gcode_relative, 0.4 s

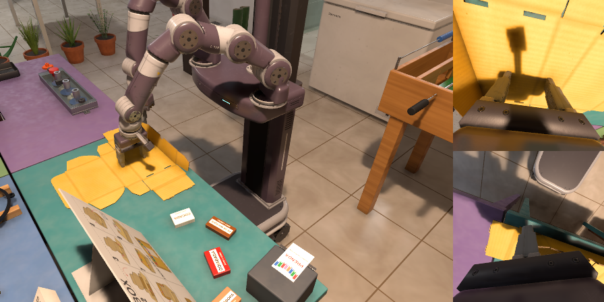R 384 -142 42, -1 0 -100, -56 83 0, 0. L 501 1 17, 1 -22 -97, 100 2 0, 70. Base. Camera 822 918 765, -49 -62 -61, -79 61 2

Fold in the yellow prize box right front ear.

T1 G91 G1 X42.2 Y29.4 Z5.6 A-0.3 B-0.2 C-17.0 S0.0
T2 G91 G1 X0.0 Y0.0 Z0.0 A0.0 B0.0 C0.0 S70.0
